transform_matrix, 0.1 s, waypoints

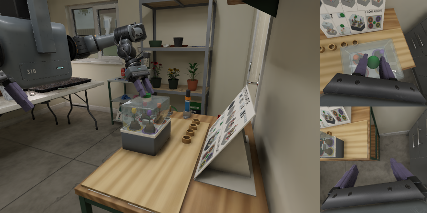R 382 -334 286, 44 21 -87, 16 -98 -15, 94. L 518 112 248, 56 -22 -80, -37 -93 -1, 35. Base. Camera 850 -554 436, -36 88 -32, 93 38 0
right matrix: 0.882 0.162 0.443 0.382 0.075 -0.975 0.208 -0.334 0.466 -0.150 -0.872 0.286; gripper: 0.094
left matrix: 0.740 -0.374 0.559 0.518 -0.303 -0.927 -0.220 0.112 0.601 -0.007 -0.799 0.248; gripper: 0.035
base: 0.000 0.000 0.000

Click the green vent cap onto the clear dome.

right matrix: 0.882 0.162 0.443 0.383 0.075 -0.975 0.208 -0.334 0.466 -0.150 -0.872 0.286
left matrix: 0.745 -0.373 0.554 0.518 -0.300 -0.928 -0.221 0.112 0.596 -0.001 -0.803 0.246; gripper: 0.025
